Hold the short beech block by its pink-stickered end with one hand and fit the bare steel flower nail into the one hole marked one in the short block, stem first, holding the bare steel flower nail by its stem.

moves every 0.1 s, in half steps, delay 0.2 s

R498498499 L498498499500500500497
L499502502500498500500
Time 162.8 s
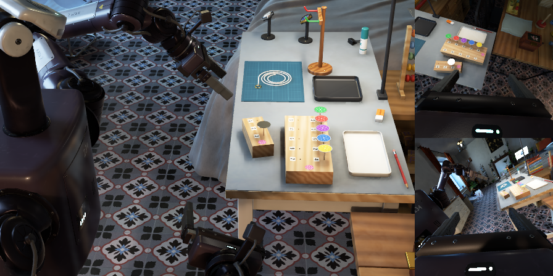C533 R500685468495507600591542502110e435697362 L507683585568573503509496401110e392653606

L502506504500494500495
R497500500 L507514508500486500500
L513522513499478502497
L516528518499472502500
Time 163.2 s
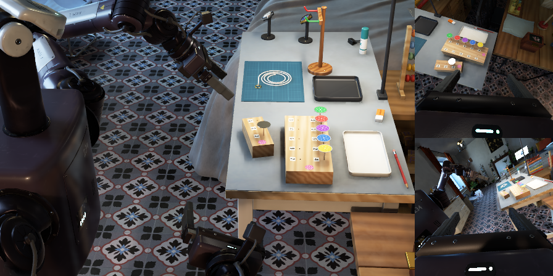C533 R500685468495507600591542502110e435697362 L508685586568573507515495401105e394652606

L520532520499468502497
L521536522499466502500
L523538523499466502500e566476514
L520536523500464503500e571468510
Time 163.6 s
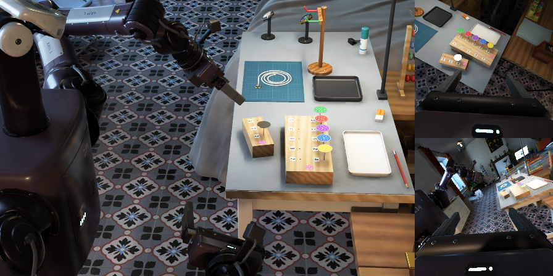C533 R500685468495507600591542502110e435697362 L512691590564574519534495406099e401650609

L520536523500464503495e578474508
L521536522499466502500e582486506
L520536520499466502500e585496506
L517534521499466502500e583502502
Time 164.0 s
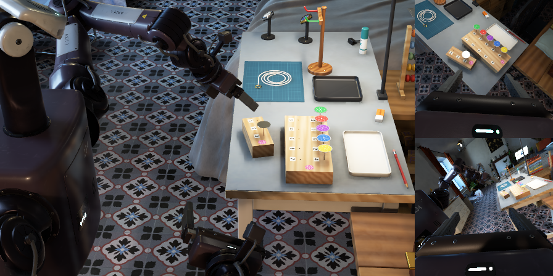C533 R500685468495507600591542502110e435698362 L517700596555576535558495419094e416644611

L514534521500468503500e574496497
L514532521500470503495e568474485
L515534520499468502500e568450469
L516536518499466502497e573438456
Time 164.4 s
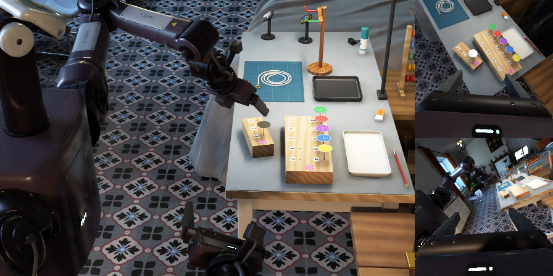C533 R500685469495507600591542502110e435697362 L522709601542577548579496438089e436641611

L518538516499466502500e578440447
L518538516499466502500e580452443
L516538518499466502500e580468443
L517536521499466502495e579484445
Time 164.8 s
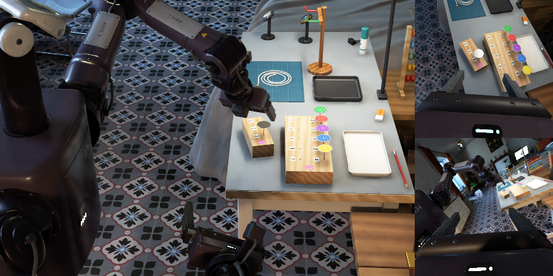C533 R500685468495507600591542502110e435697362 L526716605529578555591496458086e448632603

L518536519498466503500
L515538517498466503497
L511544519499466502500
L506546518499468502500
